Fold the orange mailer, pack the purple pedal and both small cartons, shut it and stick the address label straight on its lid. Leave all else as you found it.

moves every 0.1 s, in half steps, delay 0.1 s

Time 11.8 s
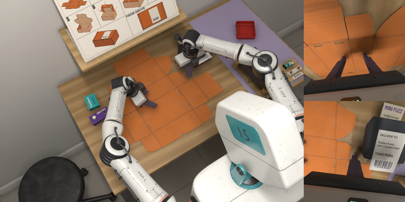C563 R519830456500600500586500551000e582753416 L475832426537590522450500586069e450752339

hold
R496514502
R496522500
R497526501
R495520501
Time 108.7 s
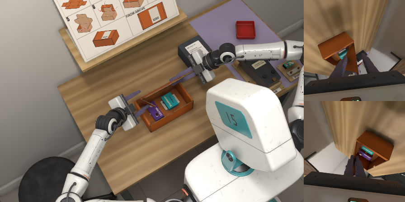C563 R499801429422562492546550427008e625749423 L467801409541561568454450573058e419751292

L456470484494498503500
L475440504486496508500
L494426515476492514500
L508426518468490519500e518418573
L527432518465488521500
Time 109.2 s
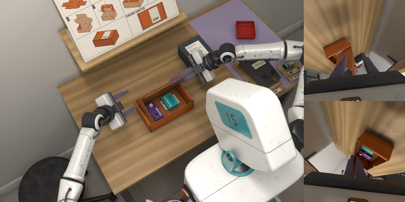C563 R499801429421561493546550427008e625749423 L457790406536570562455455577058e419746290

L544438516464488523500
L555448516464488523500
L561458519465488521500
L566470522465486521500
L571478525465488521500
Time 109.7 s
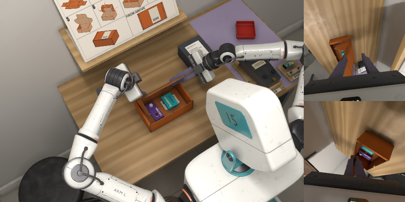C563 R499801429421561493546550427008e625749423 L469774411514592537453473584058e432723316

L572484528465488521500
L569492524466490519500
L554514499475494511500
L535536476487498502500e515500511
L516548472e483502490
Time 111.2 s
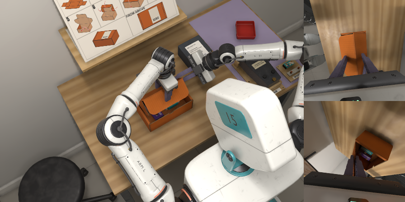C563 R499801429421561494546551428008e625749423 L489792412496600506447493585058e455719342

R507506492518500513500 L496528502516500509500
R506510490521500515500 L498528499517500510500
R507512488521500515500 L502526497519500511500
R508514486522498513500 L503524495519500511500
R506514485522498513500 L503522495517500510500
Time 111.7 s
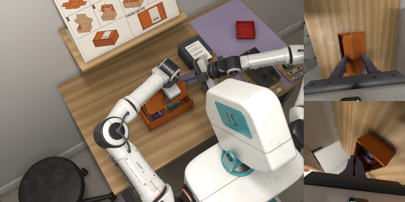C563 R500803428414552505538568438008e630749421 L489798412488597519448478583058e453718340

R505514487522498513500 L503522495517500510500
R504516489522498513500 L506524494517500510500e512482495
R504516489524498514500 L507524492516500509500e514482496
R503516490522500513500 L507522492513500505500e512490500
R503512495512500507500e514550485 L505514496
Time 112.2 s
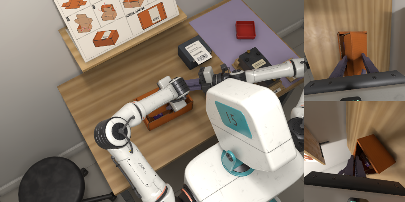C563 R501805425408537514528585455008e637767418 L490805409479592532451461578058e455714338

Re507522492
R501504498500498500500 L501500503502502501497
hold
L501500503500500500500
hold
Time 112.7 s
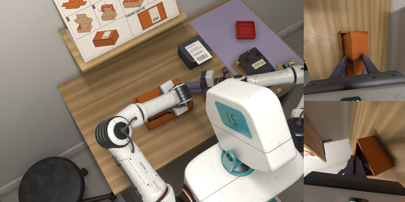C563 R502806425407533516525588460008e639773416 L491807409478591536453458577058e456713338

hold
hold
hold
R501504498500500500521
hold
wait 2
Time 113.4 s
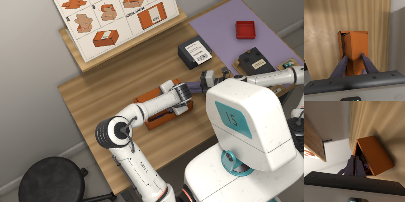C563 R502806425407533516524589461008e639773416 L491806409478591535452458577056e456713338

hold
hold
R502500501
R504498500
R525492496
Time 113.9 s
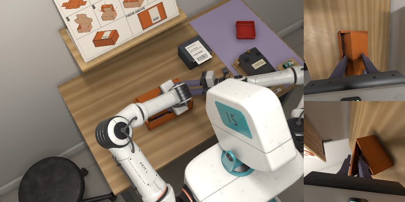C563 R502807425407533516525588460029e639773415 L491806409478591536452458577056e456713338

R553482492e553480469
R576472489e573470450
R587468486
R577474492 L500502496498500499500
R553482505 L505504487493500496500
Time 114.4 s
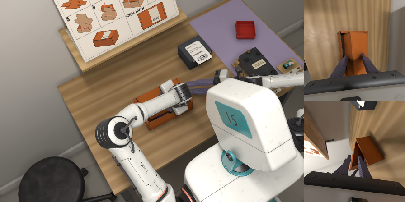C563 R517801422407533516525588460029e654766405 L491806409478591536452458577057e456713338

R535488516 L510506483488498493500
R528488519 L511506481488498493500
R527488521 L513506482489500491500
R526490520499502497532 L513506482487500490504
R518498525500508493500 L510506483484500491500
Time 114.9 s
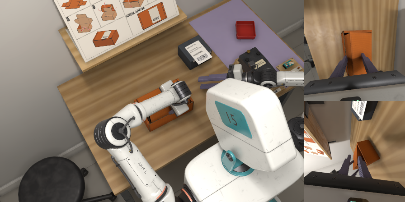C563 R528797426407533516524588460029e662760396 L493807405483594528450467580056e455715338

R511506532502512489500 L509508484484500491500
R509510536502516489500 L508508486485500489500
R511514541502522485500 L508512486485500489500
R512516551503532479500 L510516487484500491500
R515516562505540475500e470494540 L510522487486500492500
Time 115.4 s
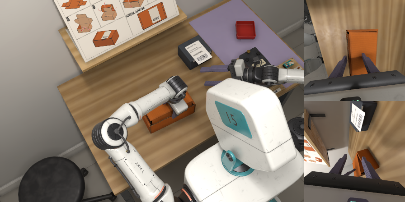C563 R532799434413542528528586458061e662760396 L496809401491599515448483584060e452719340

R518516568506542474500e459490550 L506524490491500495500
R518516568506542474500e448492557 L502522492495500497500
R518518568505544473500e434494561 L502516497
R516518567505542475500e431490559 L500500500
R517518566506534478500 L500472500
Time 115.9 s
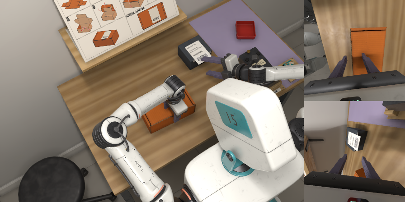C563 R536803452442557558531581450061e650758409 L497814398495600507447491585060e451723342

R515514553503522483500 L487452506504500493460
R509508524500510493500 L460450513510502483460
R501502505 L434460517513502473460
L422472515514502469500e420534423
L418484510515502470460
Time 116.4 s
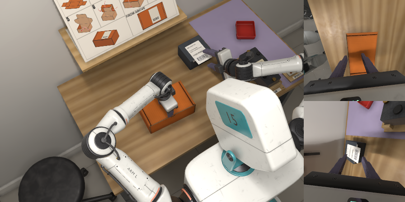C563 R539806462460562568531579447061e641757416 L490804401507599513447492585045e441724332

L416496504514502471476
L430502501513502478500
L463504499507500488500
hold
hold
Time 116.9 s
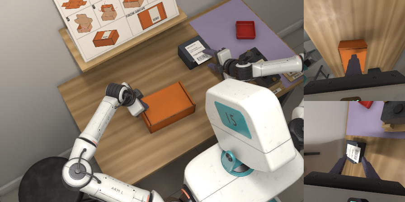C563 R539806462460562568531579447061e641757416 L471803402530592524447495585000e426735315

hold
hold
hold
hold
hold
R489516519 L498500499500512500500
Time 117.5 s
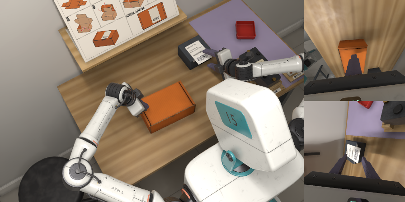C563 R539806462460562568531579447061e641757416 L472803402529593524447495585000e426735315

R481532536 L497500498500522500500
R483532534
R487520522 L500500500500504500500
R494508510
hold
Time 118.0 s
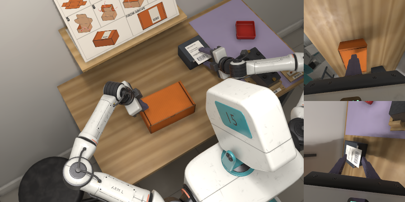C563 R535812469460562568531579447061e636759419 L471803402531593521456495589000e426736316

hold
R500500500500500500469
hold
hold
hold
hold
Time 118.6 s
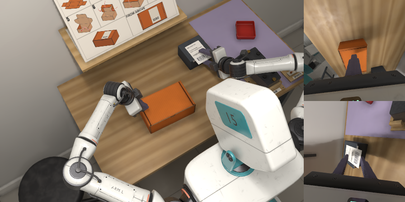C563 R535812469460562568531579447037e636759419 L471803402531593521456495589000e426736316

hold
R500500500500500500470
hold
hold
hold
